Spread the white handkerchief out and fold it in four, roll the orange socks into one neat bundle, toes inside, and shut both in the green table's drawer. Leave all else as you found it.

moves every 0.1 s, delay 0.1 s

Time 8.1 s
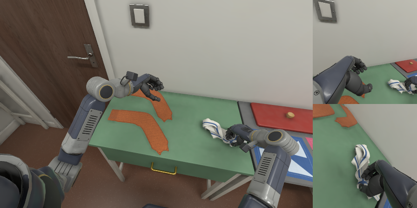C548 R590661335498600504470495595016t515529624i521560625m504561625r488561622l472563609e560634249 L502603358572570499482517403045t515483624i521423625m504423625r488423622l473421609e425624284

R498502502t500504500m500496500r500495500l500495500
R498502502t500504500i500496500m500496500r500495500l500495500
R498503502t500504500i500495500m500496500r500494500l500495500
R498503503t499504500i500496500m500497501r500494500l500495500
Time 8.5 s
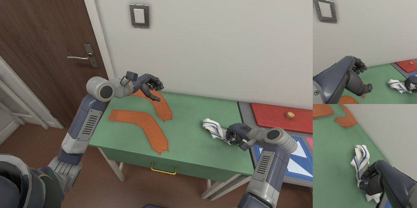C548 R590661336498600504470495595006t516534624i521553625m504555624r488555622l472556609e560634250 L502603358572570499482517403045t515483624i521423625m504423625r488423622l473421609e425624284

R499503502t500504500i500496500m500497501r500494500l500495500
R499503502t500505500i500497499m500497501r500495500l501495500
Rt500506500m500496501
R499502500t500502499m500496500
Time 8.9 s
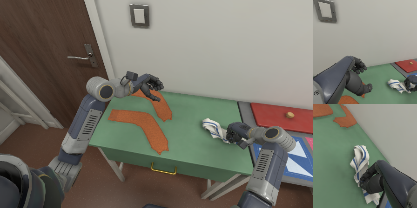C548 R590661338499600504470496595000t515535625i521549625m504550625r487548622l472550609e561634251 L502603358572570499482518403045t515483624i521423625m504423625r488423622l473421609e425624285

R499498500t500508498m499500500l500499500
R499492500t501515496i499493498m500499499
R499483500501500500500t502521493i499490497m500497498
R498474500502500500500t502520493i499489496
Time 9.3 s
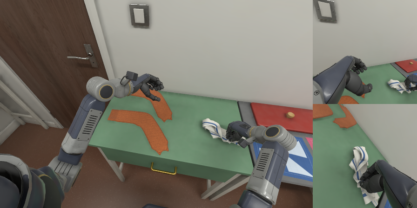C548 R589659338498600504470496595000t515537625i521550625m504549625r488547622l472549609e561633251 L502603358572570499482517403045t515483624i521423625m504423625r488423622l473421609e424623284

R496465502503501500500t502520492
R494458504503502501500m501495498 L500499499
R492453505504503501500i498489495 L502499500499499499500
R491451506505503502500 L504500500498497497500
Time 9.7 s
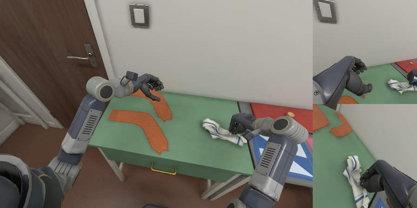C548 R587642340498600508473491596000t515538625i522549625m504549625r488547622l472549609e562632255 L502603358572570499482517403045t515483624i521423625m504423625r488423622l473421609e425623284

R491451506505503502500 L509501500496495494500
R492450506505503501500 L514500501494492491500
R491450507505504501500 L518500503492490490500
R489451508505504502500 L520501503492490489500
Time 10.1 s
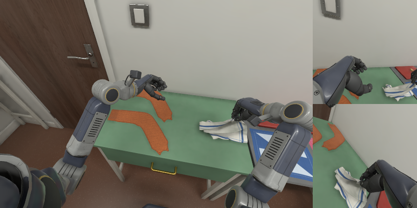C548 R583620343497599517478483596000t515539625i522550626m504549625r488547622l472549609e564629263 L507603359579562502493511401045t515483624i521423625m504423625r488423622l473421609e428625283

R486453510504504501500 L518501502493491490500
R483454512504504501500 L513500501494492492500
R480455513504504501500 L508500500496495495500
R479456514504504500500e495478530 L504500499
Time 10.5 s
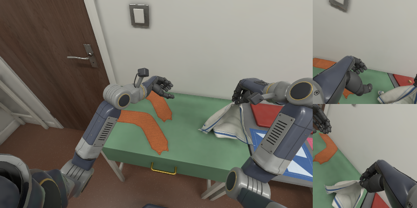C548 R577600348496597523484477596000t515539625i522550626m504549625r488547622l472549609e566622275 L514603360586551506507501400045t515483624i521423625m504423625r488423622l473421609e433627282

R478457515504505500500 L501499500500499499500
R478457514504505501500
R480459513503504500500
R482463512503504500500 L500500498
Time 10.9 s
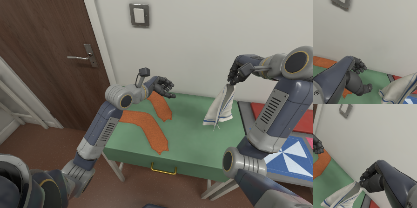C548 R567581355497596529491471595000t515539625i522550626m504549625r488547622l472549609e564611287 L515603361586550507508500400045t515483624i521423625m504423625r488423622l473421609e434628282

R485470510502504500500
R488476507501503500500
R491481506501502500500
R492484505
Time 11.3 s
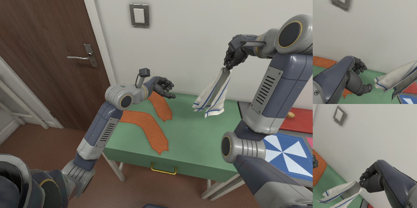C548 R561568360499595531496469595000t515539625i522550626m504549625r488547622l472549609e562601296 L515603361586550507508500400045t515483624i521423625m504423625r488423622l473421609e434628282

R494489503501501500500
R497493501
R499496500
hold
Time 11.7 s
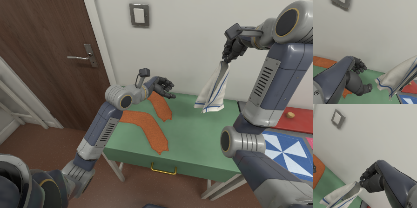C548 R559564361499595531497469595000t515539625i522550626m504549625r488547622l472549609e560597298 L515603361586550507508500400045t515483624i521423625m504423625r488423622l473421609e434628282

L500499499
hold
hold
hold
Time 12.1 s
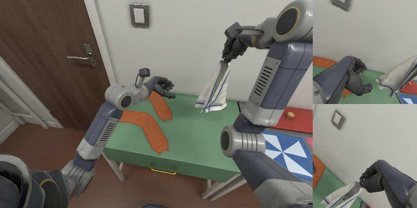C548 R559564361499595531497469595000t515539625i522550626m504549625r488547622l472549609e560596299 L515603361586550507508500400045t515483624i521423625m504423625r488423622l473421609e434628282

hold
hold
hold
hold
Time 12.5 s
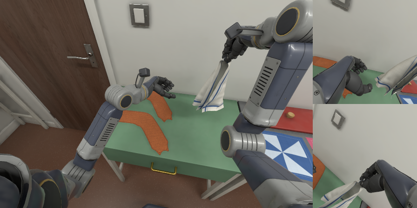C548 R559564361499595531497469595000t515539625i522550626m504549625r488547622l472549609e560596298 L515603361586550507508500400045t515483624i521423625m504423625r488423622l473421609e434628282

hold
hold
hold
hold
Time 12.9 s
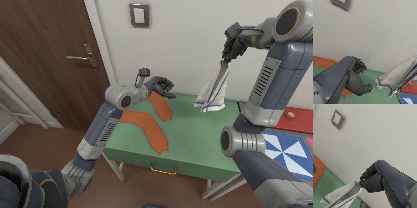C548 R559564361499595531497469595000t515539625i522550626m504549625r488547622l472549609e560596298 L515603361586550507508500400045t515483624i521423625m504423625r488423622l473421609e434628282

hold
hold
hold
hold
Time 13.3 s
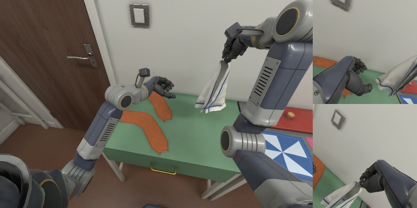C548 R559564361499595531497469595000t515539625i522550626m504549625r488547622l472549609e560596298 L515603361586550507508500400045t515483624i521423625m504423625r488423622l473421609e434628282

hold
hold
hold
hold
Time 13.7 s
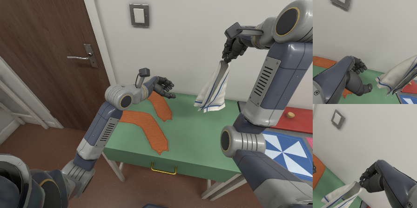C548 R559564361499595531497469595000t515539625i522550626m504549625r488547622l472549609e560596298 L515603361586550507508500400045t515483624i521423625m504423625r488423622l473421609e434628282

hold
hold
hold
hold
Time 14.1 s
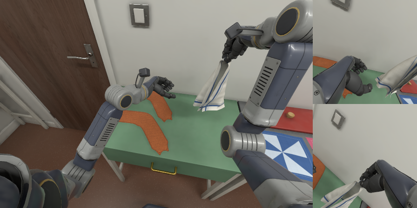C548 R559564361499595531497469595000t515539625i522550626m504549625r488547622l472549609e560596298 L515603361586550507508500400045t515483624i521423625m504423625r488423622l473421609e434628282

hold
hold
hold
hold
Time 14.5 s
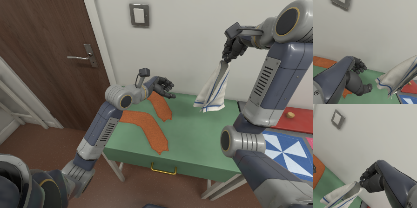C548 R559564361499595531497469595000t515539625i522550626m504549625r488547622l472549609e560596298 L515603361586550507508500400045t515483624i521423625m504423625r488423622l473421609e434628282

hold
hold
hold
hold
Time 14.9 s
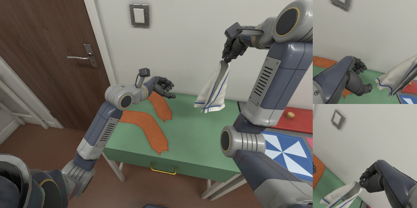C548 R559564361499595531497469595000t515539625i522550626m504549625r488547622l472549609e560596298 L515603361586550507508500400045t515483624i521423625m504423625r488423622l473421609e434628282

hold
hold
hold
hold
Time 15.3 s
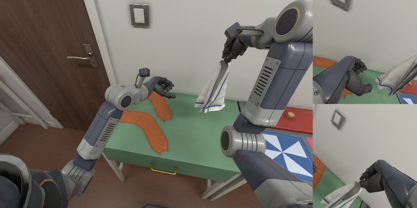C548 R559564361499595531497469595000t515539625i522550626m504549625r488547622l472549609e560596298 L515603361586550507508500400045t515483624i521423625m504423625r488423622l473421609e434628282

hold
hold
hold
hold
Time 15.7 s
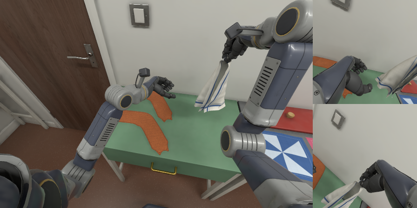C548 R559564361499595531497469595000t515539625i522550626m504549625r488547622l472549609e560596298 L515603361586550507508500400045t515483624i521423625m504423625r488423622l473421609e434628282

hold
hold
L505502494500497499500t500496500i500503500m500503500r500503500l500504500
L511506489501492497500t500489500i500511500m500511500r500511500l500510500
L519511482502487494500t500495499i500502500m500501500r500506500l500505500
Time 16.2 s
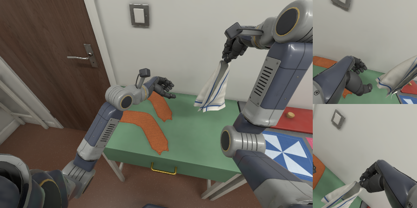C548 R559564361499595531497469595000t515539625i522550626m504549625r488547622l472549609e561596298 L516603360587549509510500400044t515483625i521423625m504424625r488423622l473421609e435628281

R500499498 L525515477503482491500t500498500i500502500m500502500r500502500l500502500
L527515476503481491500t500500499i500501500m499500500r500503500l500503500
L527514477503482492500t500493499i500506499m500504500
L525514480503484492500t500496500i500505500m500505500
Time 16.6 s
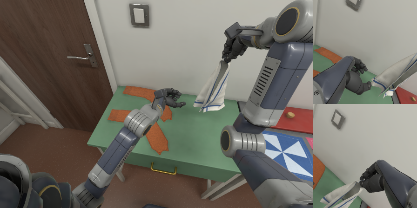C548 R559564361499595531497469595000t515539625i522550626m504549625r488547622l472549609e560596299 L526609353587539531533501406034t515477624i521428625m504428625r488429622l472428609e445635265

L525514485503486493500
L524511493502489495500t500498500i500501500m500501500
L521507502502494497500t500501500i500501500m500501500
L518505508501498498500t500497500i500502500
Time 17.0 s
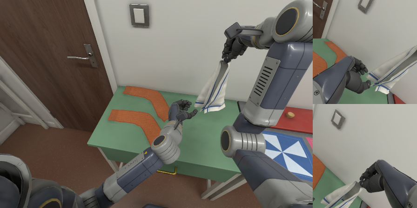C548 R559564362499595531497469595000t515539625i522550626m504549625r488547622l472549609e560596299 L537615347582529550552500415025t515473624i521433625m504433625r488433622l472431609e449635264

L516505510t501491498i500505499m500503499
L514505509t500499500i500501500m500501500e506494522
L510503506t500503500i500498500
L505501503m500499501
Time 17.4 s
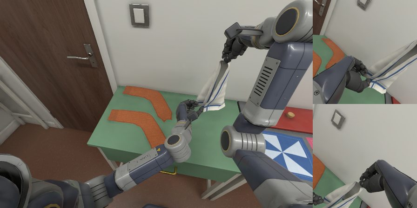C548 R559564361499595531497469595000t515539625i522550626m504549625r488547622l472549609e560596299 L545617351581527552553500416016t516467623i521437625m504435625r488433622l472431609e452633273

L502500501t500503501
Lt500501501
Lt500499500m500501500r500505500l500505500
Lt500494498i500503499m500502499r500503500l500504500
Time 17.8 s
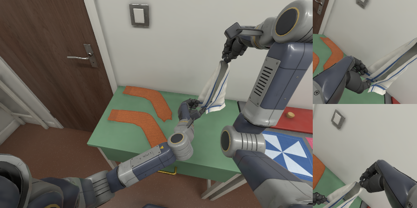C548 R559564361499595531497469595000t515539625i522550626m504549625r488547622l472549609e560596299 L546618352581527552554500416024t515473624i521434625m504434626r488433622l472431609e452632275

Lm500503499r500506500l500506500
Lt500497500i500502500
Lt500498500i500501500
hold
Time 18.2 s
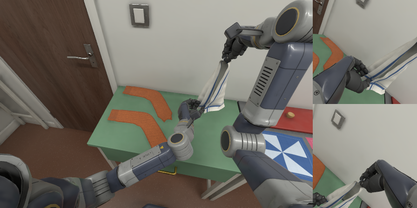C548 R559564361499595531497469595000t515539625i522550626m504549625r488547622l472549609e560596299 L546618352581527551553500416016t515467623i521436624m504436625r488439622l472437609e452632275

Lt500500501i500501500r500501500l500501500
Lt500501500
Lt500506501i500497501m500497501r500493500l500493500
hold
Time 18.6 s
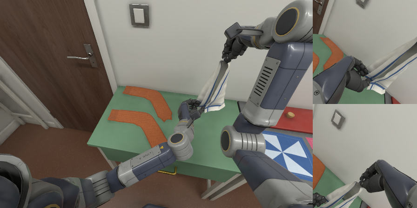C548 R559564361499595531497469595000t515539625i522550626m504549625r488547622l472549609e560596299 L546618352581528551553500416016t515467624i521437625m504437625r488440622l472438609e452632275

hold
hold
hold
hold
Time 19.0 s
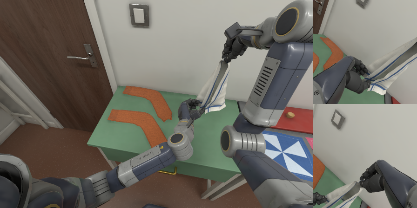C548 R559564361499595531497469595000t515539625i522550626m504549625r488547622l472549609e560596299 L546618352581528551553500416024t515473624i521434625m504434625r488433622l472431609e452632275

L500500498t500495500i500505500m500505500r500506500l500505500
hold
L501499498i500505500m500506500l500505500
Lt500496500i500505500m500506500r500506500l500505500
L500498499t500497500i500505500m500506500r500506500l500505500
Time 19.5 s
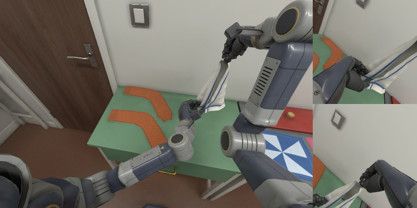C548 R559564361499595531497469595000t515539625i522550626m504549625r488547622l472549609e560596299 L547618352581527551553500415014t515468624i521439625m504439626r488439622l472436609e452632275

L500498499t500497500i500505500m500506500r500506500l500505500
Lt500496500i500506500m500506500r500506500l501506500
L500499499i500506500m500506500r500506500l501506500
L500499499t500496500i500506499m500506499r500506500l500506500
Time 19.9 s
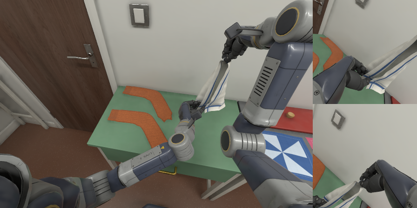C548 R559564361499595531497469595000t515539625i522550626m504549625r488547622l472549609e560596299 L547617352581528551553500415003t515464624i521445626m504447626r487446622l472443609e453632275

Lt500496500i500506499m500506499r500506499l500505500
Lt500496500i500505499l500505500
R500500499 L499498500500500501500t500494500i500505499m500503500
R504501501499499500500 L498496504500502504500t500493500
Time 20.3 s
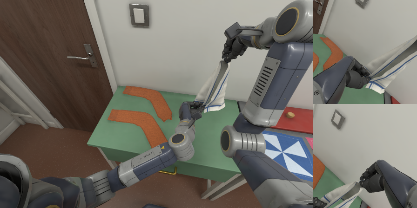C548 R559564361499595531497469595000t515539625i522550626m504549625r488547622l472549609e560596299 L547617352581528551553500415000t515463625i521449626m504452626r487453621l472449610e453632276

R509502503 L497493509499504508500t500494499i499503499
R516504506500497500500 L496489517498507514500t501488496i499507497m501504498
R521507509501495500500 L495485522498510519500t502482493i498511496m501506497
R524508511501495500500 L494483525498512522500t502478491i499513495m501507496
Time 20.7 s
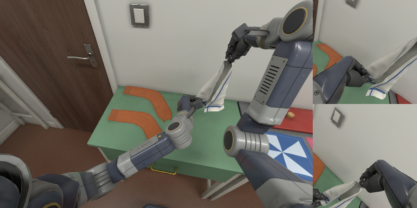C548 R564566364498595531494469595000t515539625i522550626m504549625r488547622l472549609e562596298 L546614358579542544546507411000t515461626i521450626m504452626r487453621l472451609e453630281

R525509510500495500500 L493483526498513523500e496473545
R525508510500495500500 L493483526498513523500e496468546
R525508511500495500500 L494483525498512523500e499464543
R525509511500495500500 L495482526499512523500e502461540
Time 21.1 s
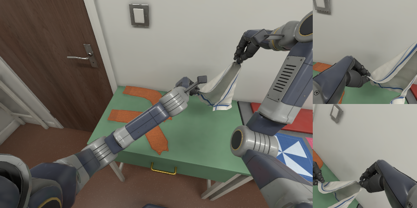C548 R575570369496595530486469594000t515539625i522550625m504549625r488547622l472549609e568597297 L542608369567569528524516404000t515459625i524451625m504452626r487453621l472451609e452619299

R524511512501495500500 L496482527500512523500e505458536
R523515515501495500500 L499482528502511522500e509458531
R522519519501495500500 L503482529504510521500e513458526
R521523522502495501500 L505482531506508521500
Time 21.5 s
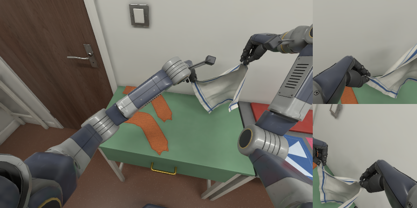C548 R586576376493595530479469593000t515539625i522550625m504549625r488547622l472549609e573595296 L541601381544588520501521402000t515459625i524451625m504452626r487453621l472451609e453601315

R520526524502495501500 L506481532508508521500
R519526523502495500500 L506482531509508520500
R517523520502495500500 L505484528508507517500
R512516515502496500500 L503489520506505513500
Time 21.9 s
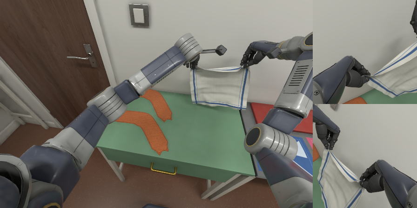C548 R595588387489594531471467590000t515539625i522550625m504549625r488547622l472549609e577594296 L542594395518595525482528406000t515459625i524451625m504452626r487453621l472451609e462584322

R507510509 L502493512505503508500
R503504503501499499500 L500496505503501504500t502481493
R500500500
hold
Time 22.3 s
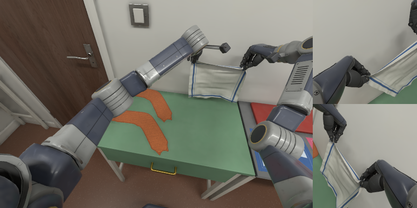C548 R598592391488594532468466588000t515539625i523550626m504549625r488547622l472549609e579591296 L543591401508595529474531408000t515459625i524451625m504452626r487453621l472451609e467577323

hold
L497500500
hold
hold
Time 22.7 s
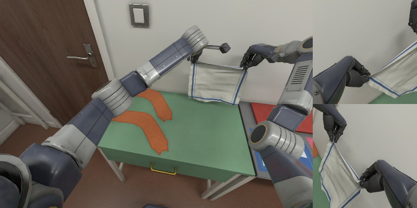C548 R598592391488594532468466588000t515539625i523550626m504549625r488547622l472549609e579591296 L543591401508595530475531408000t515459625i524451625m504452626r487453621l472451609e467577323

hold
L498500499
hold
hold
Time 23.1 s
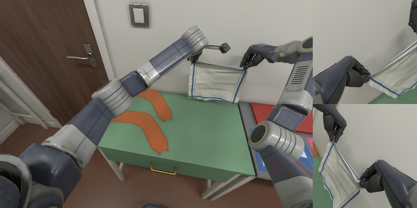C548 R598592391489594532468466588000t515539625i523550626m504549625r488547622l472549609e579591296 L543591401508595530475531408000t515459625i524451625m504452626r487453621l472451609e467577323

hold
hold
hold
hold
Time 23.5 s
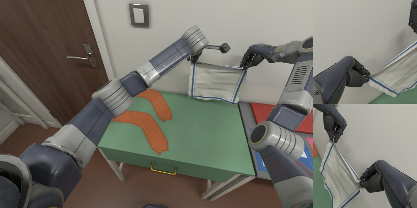C548 R598592391489594532468466588000t515539625i523550626m504549625r488547622l472549609e579591296 L543591401508595530475531408000t515459625i524451625m504452626r487453621l472451609e467577323

hold
hold
hold
hold
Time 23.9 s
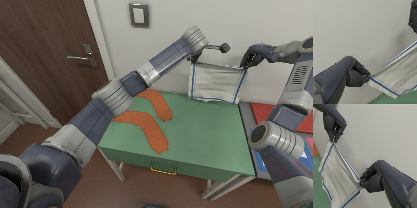C548 R598592391489594532468466588000t515539625i523550626m504549625r488547622l472549609e579591296 L543591401508595530475531408000t515459625i524451625m504452626r487453621l472451609e467577323

hold
hold
hold
hold
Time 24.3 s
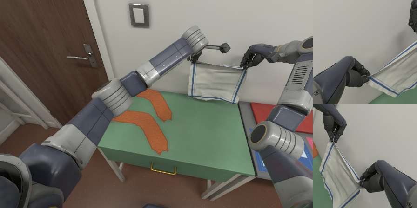C548 R598592391489594532468466588000t515539625i523550626m504549625r488547622l472549609e579591296 L543591401508595530475531408000t515459625i524451625m504452626r487453621l472451609e467577323

hold
hold
hold
hold
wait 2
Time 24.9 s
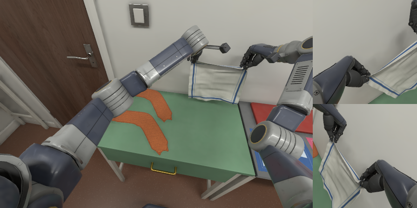C548 R598592391489594532468466588000t515539625i523550626m504549625r488547622l472549609e579591296 L543591401508595530475531408000t515459625i524451625m504452626r487453621l472451609e467577323

hold
hold
R499504497500499500500 L497504498
R500509497499498500500 L497508497
R500517496499495499500 L497515496500499500500
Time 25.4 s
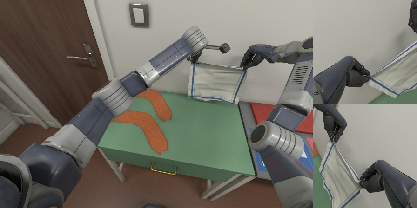C548 R598593391488594532468466588000t515539625i523550626m504549625r488547622l472549609e579592296 L543592401508595530475531408000t515459625i524451625m504452626r487453621l472451609e467577323

R499523494499493499500 L496521495500498500500
R499527491498493499500 L495524492500498500500e494513498
R499527487498494499500 L494524488500498500500e492514498
R497524480497496499500 L493522481499498500500
